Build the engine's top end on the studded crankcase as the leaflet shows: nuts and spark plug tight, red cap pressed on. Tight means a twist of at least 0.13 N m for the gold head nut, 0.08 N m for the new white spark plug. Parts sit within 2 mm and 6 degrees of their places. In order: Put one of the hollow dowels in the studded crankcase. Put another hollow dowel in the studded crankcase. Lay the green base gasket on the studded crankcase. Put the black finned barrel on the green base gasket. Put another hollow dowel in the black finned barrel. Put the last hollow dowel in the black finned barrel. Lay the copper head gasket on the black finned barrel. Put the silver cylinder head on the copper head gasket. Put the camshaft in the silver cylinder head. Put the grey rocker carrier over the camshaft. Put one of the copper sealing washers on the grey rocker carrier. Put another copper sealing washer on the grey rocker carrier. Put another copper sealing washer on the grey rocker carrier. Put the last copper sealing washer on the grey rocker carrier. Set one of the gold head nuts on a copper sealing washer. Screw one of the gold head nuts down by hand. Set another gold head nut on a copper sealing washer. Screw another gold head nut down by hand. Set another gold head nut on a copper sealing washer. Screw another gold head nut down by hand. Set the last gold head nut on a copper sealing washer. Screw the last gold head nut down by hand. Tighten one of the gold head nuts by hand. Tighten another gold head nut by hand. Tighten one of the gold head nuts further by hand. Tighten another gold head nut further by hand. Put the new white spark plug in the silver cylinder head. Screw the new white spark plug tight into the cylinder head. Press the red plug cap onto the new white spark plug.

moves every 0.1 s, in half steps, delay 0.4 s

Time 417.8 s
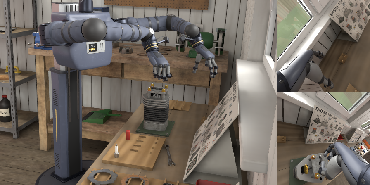C517 R531604620500600500562500421010t517529606i518564608m507544574r490540566l479539559e459546582 L588605671499600500426499568094t515508624i524399625m506399625r490459566l479461560e552553767

R478502488501464499500
R478504486503464500500
R478506486501464501500
R479510487500464500500
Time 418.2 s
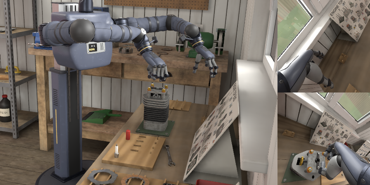C517 R526604617500600499582499442010t517529606i518564608m507544574r490540566l479539559e449547574 L588605671499600500426499568094t515508624i524399625m506399625r490459566l479461560e552553767

R481512488500464500500
R484510491500472500500
R488510492500480500500
R493508496500488500500
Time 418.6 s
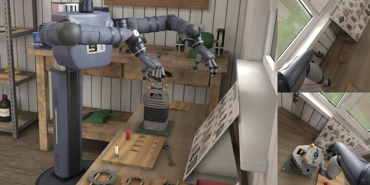C517 R521606614500600500595500467010t517529606i518564608m507544574r490540566l479539559e438549568 L588605671499600500426499568094t515508624i524399625m506399625r490459566l479461560e552553767

hold
hold
hold
R501504499500504500500
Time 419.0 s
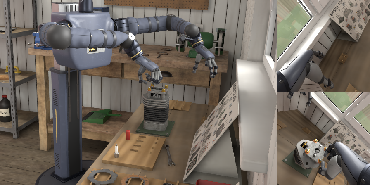C517 R519608613500600500599500484010t517529606i518564608m507544574r490540566l479539559e432552565 L588605671499600500426499568094t515508624i524399625m506399625r490459566l479461560e552553767

R501508499500508500500
R500512500501510501500
R500514500501512501500
R500516500
R500518500
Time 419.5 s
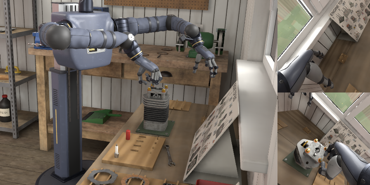C517 R519609613500600500598500482010t517529606i518564608m507544574r490540566l479539559e432552565 L588605671499600500426499568094t515508624i524399625m506399625r490459566l479461560e552553767

hold
hold
hold
R499500501t501505500i501495500
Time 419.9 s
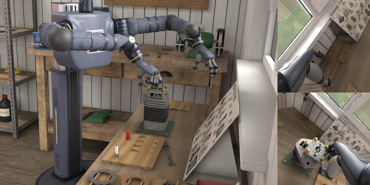C517 R519612613500600500597500476010t517529606i518564608m507544574r490540566l479539559e434554566 L588605671499600500426499568094t515508624i524399625m506399625r490459566l479461560e552553766

hold
Rt500504500i500495500
Rt500502500i500495500
Rt500500499i500497498
Rt501508495i502490494m500500497r500500498l500501498
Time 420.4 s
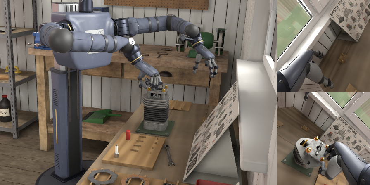C517 R519613613500600500597500476007t517531606i518562608m507544574r490540566l479539559e434555566 L588605671499600500426499568094t515508624i524399625m506399625r490459566l479461560e552553766

Rt502515491i504484489r500500497l501500497
Rt502517490i504483488m500500497l501500497
Rt502518490i504481488m500500497r500500497l501500497
Rt502517491i504482489m500500497r500500497
Rt501512494i503486493m500500497l500500498
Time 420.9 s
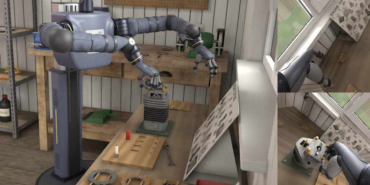C517 R519613613500600500597500476002t518534605i518558608m507544572r490540564l479539558e434555566 L588605671499600500426499568094t515508624i524399625m506399625r490459566l479461560e552553767

Rt501508496i502490495m500500497r500500497l500500498
Rm500500497l500500498
Rm500500497r500501497l500501498
Ri502489494m500500497
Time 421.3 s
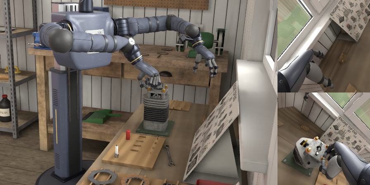C517 R519613613500600500597500476002t518534606i518558608m507544569r490540561l479539555e434554566 L588605671499600500426499568094t515508624i524399625m506399625r490459566l479461560e552553767

R500500500500504500500t500512494i502487492r499501498l500501499
R500500500500508500500t501514492i503485490m500501498r499501498l500501499
R499500501500516500500t501516491i502483489e509494502
R499500501500524500500t502518489i501482487r500501499l500501499
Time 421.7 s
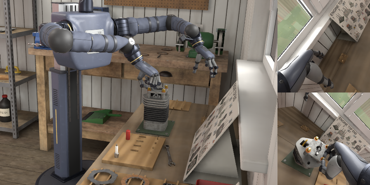C517 R519613613500600500597500476002t518534606i519558608m507544565r491541558l479540552e434554566 L588605671499600500426499568094t515508624i524399625m506399625r490459566l479461560e552553766

R499500499500530500500i503481487r500502499
R497500497500534500500
R499500499500536500500t504517490i504483488
R497500500500536500500t504514492i503486490m500500499
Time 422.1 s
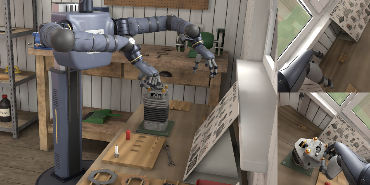C517 R519613613500600501593500464002t516534606i519558609m507545563r490542556l478541551e436554567 L589605671499600500426499568094t515508624i524399625m506399625r490459566l479461560e552553767

R499500501500534500500t504515491i504484490e531492517
R499500501499534501500t504513492i503486491
R499500501499534501500t504516491i503485490
R499500501500534500500t504517489i504483488
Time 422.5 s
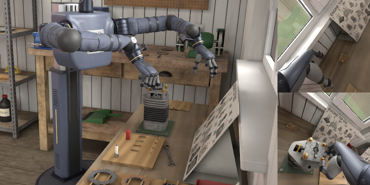C517 R519613613500600501580500441001t516535606i518557608m507545563r490543556l478542551e442555569 L588605671499600500426499568094t515508624i524399625m506399625r490459566l479461560e552553767

R499500501500534500500t504518489i503482488
R499500501500532500500t505518489m500500501
R499500501500526500500
R499500501501518501500i503482487
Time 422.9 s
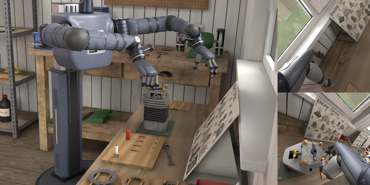C517 R519613612500600500562500422001t516535606i519557608m507545562r490543556l478542551e448554573 L588605671499600500426499568094t515508624i524399625m506399625r490459566l479461560e552554766

R499500501501512501500
hold
hold
Rt504514493i502486491
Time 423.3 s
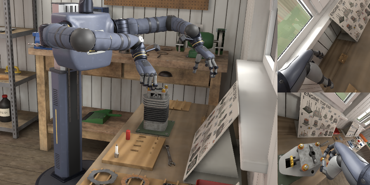C517 R518613613500600500546500411001t516535606i519557608m507545563r490543556l478542551e453555576 L588605671499600500426499568094t515508624i524399625m506399625r490459566l479461560e552554766

Rt502505498i501495498
Rt500499500i500501500
Rt500497500i500502500
Rt500496500i499504500
Rt500495500i499504500
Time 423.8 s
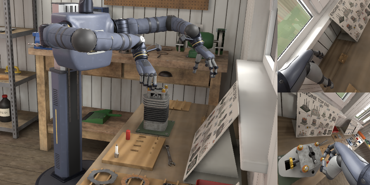C517 R518613613500600500544500410001t516535606i520557608m507545563r490543556l478542551e453555576 L588605671499600500426499568094t515508624i524399625m506399625r490459566l479461560e552554766

Rt501497500i499506499m500499505r500498504l500499504
Ri499504499m500498507r500499503l500499503
Rm500498508r500498507l501498506
Rt501500500m500500506r500499504l500500503
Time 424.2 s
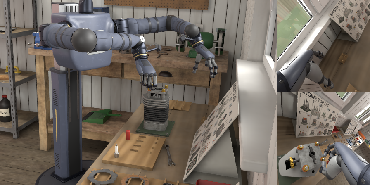C517 R518613613500600501544500410007t516531606i519561608m507545563r490543556l478542551e453555576 L588605671499600500426499568094t515508624i524399625m506399625r490459566l479461560e552554767

Rm500501504r500500504l500500503
Rr500500502l500500502
Rr500500502
R500500500500498500500m499500501r500500502
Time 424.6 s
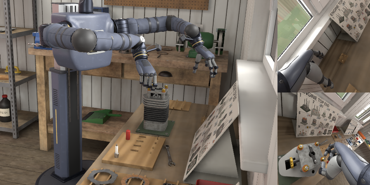C517 R518613613500600501544500410010t517529606i518565607m507543571r490541562l478540556e453555576 L588605671499600500426499568094t515508624i524399625m506399625r490459566l479461560e552554767

R500500500500494500500r500500502l501500501
R500500500500490500500m500500501r500499501
R500500500500482500500r500499501
R499500499500474500500l500499501
R499500499500470500500e475488486
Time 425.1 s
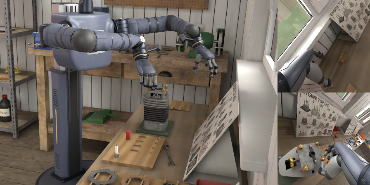C517 R518613613500600501545501411010t517529606i518565607m506544574r490541565l478540558e453555576 L588605671499600500426499568094t515508624i524399625m506399625r490459566l479461560e552554767

R500500500500468500500
R501498499500468500500
R501498499501468499500
R500500500501468499500
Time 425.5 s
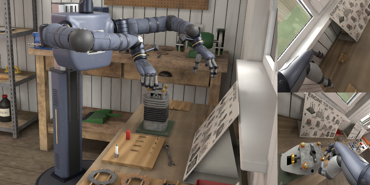C517 R518613613500600501558501419010t517529606i518565607m506544574r490540566l479539559e449554573 L588605671499600500426499568094t515508624i524399625m506399625r490459566l479461560e552554767

R500500500500468500500
R500500500500470500500
R500500500501474499500
R500500500501480499500
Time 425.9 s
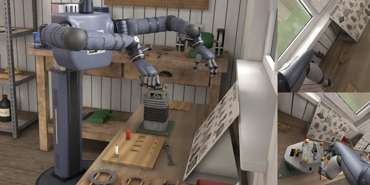C517 R519613613500600501577500436010t517529606i518565607m506544574r490540566l479539560e443554570 L588605671499600500426499568094t515508624i524399625m506399625r490459566l479461560e552554767

R500500500500486500500e488492495
hold
hold
hold
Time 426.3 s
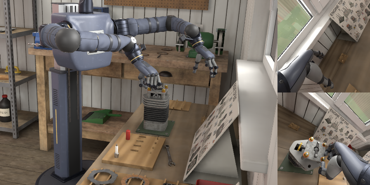C517 R519613613500600501589500454010t517529606i518565607m506544574r490540566l479539560e438555568 L588605671499600500426499568094t515508624i524399625m506399625r490459566l479461560e552554767

hold
Rt500505500i500495500
hold
hold
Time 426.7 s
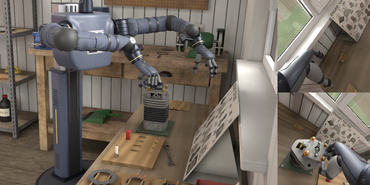C517 R519613613500600501591500458010t517529606i518565607m506544574r490540566l479539560e438554567 L588605671499600500426499568094t515508624i524399625m506399625r490459566l479461560e552554767

Ri500495500
Rt500497500
Rt500497500i500499500
Rt501506497i501494496m500500498r500500498l500501499
Rt502514493i503488492m500500497r500500497l501500497
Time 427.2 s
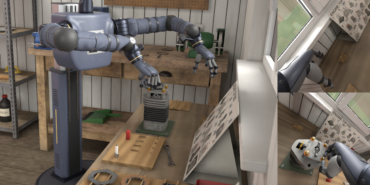C517 R519613613500600501591500457004t517533606i518560608m507544574r490540566l479539560e437554567 L588605671499600500426499568094t515508624i524399625m506399625r490459566l479461560e552554767

Rt502515493i503487492m500500497l501501497
Rt501509495i501490494m500500497r500500497
Rt501511495i500488493m500500497r500500497l501500497
Rt502512493i503487492m500500497l500500498
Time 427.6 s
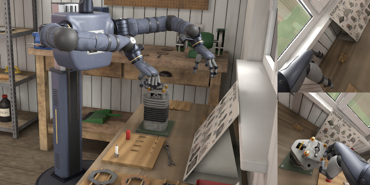C517 R519613613500600501590500457002t518534605i519558607m507544573r490540565l479539558e438554567 L588605671499600500426499568094t515508624i524399625m506399625r490459566l479461560e552554767

Rt502515493i503485492m500500497r500500497l500500498
Rt502515492i503484491m500500497r500500497l500500498
Rm500500497l500501498
Rt502516491i503483489m500500497r500501498l500501498
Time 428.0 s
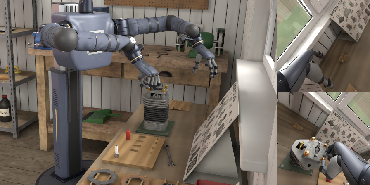C517 R519613613500600501591500458002t517534606i518558607m507544569r490540561l479539555e438554567 L588605671499600500426499568094t515508624i524399625m506399625r490459566l479461560e552554767

Rt502518489i503482487m500500497r500501498l500501498
R499500501500502500500t502519489i503481487m500501498
R499500501500508500500m500501498r500501499l500501499
R500500500500516500500
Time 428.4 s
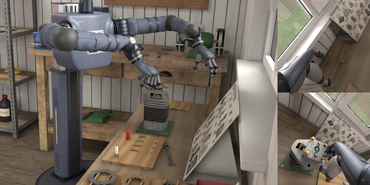C517 R519613612500600501590500457002t518534606i519558608m507544565r490540558l479540553e437553567 L588605671499600500426499568094t515508624i524399625m506399625r490459566l479461560e552554766

R499502499500524500500
R497502500500532500500r499501499
R497500500500534500500
R497500500500534500500
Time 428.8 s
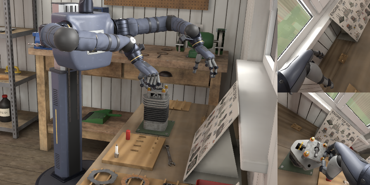C517 R519613613500600501588500452002t517534606i519558608m507545563r490541557l478541551e439554568 L588605671499600500426499568094t515508624i524399625m506399625r490459566l479461560e552554767

R497500500499534501500
R499500501499534501500
R499500501500534500500
R499500501500534500500e528498517
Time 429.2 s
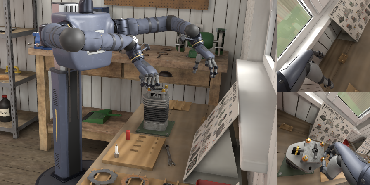C517 R519613613501600501573500431002t515535606i519558608m507545562r490542556l478542551e445554571 L589605671499600500426499568094t515508624i524399625m506399625r490459566l479461560e552554767

R499500501500536500500
R499500501500534500500e528494520
R497502503501532501500t507518489r500501500e525482520
R497502503501526501500e522476520
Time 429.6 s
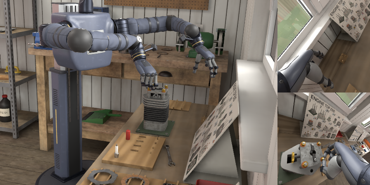C517 R518613613500600500552500415001t514535606i519557608m507545562r490542556l478542551e451555574 L589605671499600500426499568094t515508624i524399625m506399625r490459566l479461560e552554766

R497502503500518500500
R497500500500512500500e507490507
hold
R499502501
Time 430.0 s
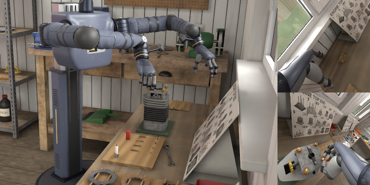C517 R518613613500600500531500405001t514535606i519557608m507545562r490542556l478542551e456551579 L588605671499600500426499568094t515508624i524399625m506399625r490459566l479461560e552553766

hold
hold
Rt504510495i502490495
Rt501500500i500499500
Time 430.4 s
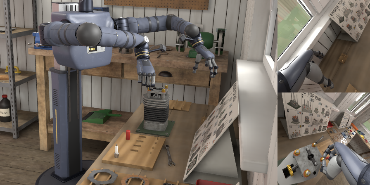C517 R518613613501600500526500403001t515535606i519557608m507545562r490543556l478542551e457550579 L588605671499600500426499568094t515508624i524399625m506399625r490459566l479461560e552553766

Rt500498500i500501500
Rt499497500i498503500
Rt499496500i499504500
Rt501495501i499507500m500499503r500499502l500499501
Rt502497500i499505500m500499507r500499504l500499503
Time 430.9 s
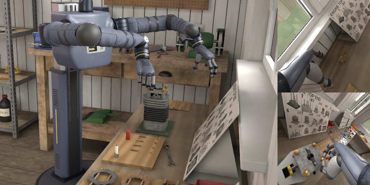C517 R518613613501600500525500403002t515534606i520557608m507545562r490543556l478542551e457550579 L588605671499600500426499568094t515508624i524399625m506399625r490459566l479461560e552553766

Rm500499509
Rr500499506l501498506
Rt501501500m500500505l500500503
Rr500499505l500500503
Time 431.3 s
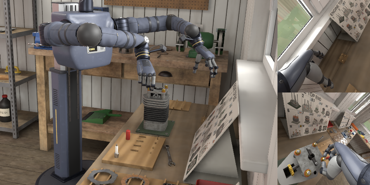C517 R518613613500600500526500403009t515529607i519563608m507544564r490542557l478541552e458550580 L588605671499600500426499568094t515508624i524399625m506399625r490459566l479461560e552553767

Rr500500502l500500502
Rr500500502l501499503
R500498500500496500500l501499502
R500498500500492500500
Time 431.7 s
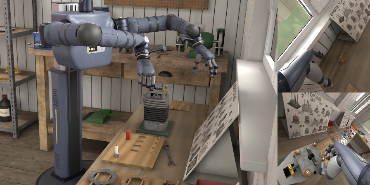C517 R518613613500600500526500403010t517529606i518565608m507543573r490541563l478540557e458550580 L588605671499600500426499568094t515508624i524399625m506399625r490459566l479461560e552553767

R500500500500484500500
R500500500500476500500
R499500499500472500500
R499500499500468500500
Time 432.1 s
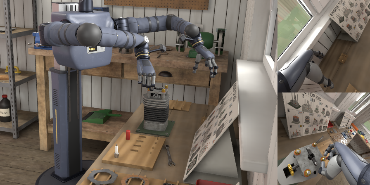C517 R518613613500600500528500404009t517530606i518565608m507544574r490541566l479539560e457550579 L588605671499600500426499568094t515508624i524399625m506399625r490459566l479461560e552553766

R501500499500466500500e475488486
R500500500500466500500
R500498500500466500500
R500500500501466499500
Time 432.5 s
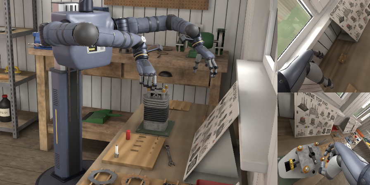C517 R518613613500600500545500411009t517530606i518565608m507544574r490541566l479539560e453550576 L588605671499600500426499568094t515508624i524399625m506399625r490459566l479461560e552553766

R500500500501468499500
R499500499500472500500
R500500500500476500500
R500500500500482500500
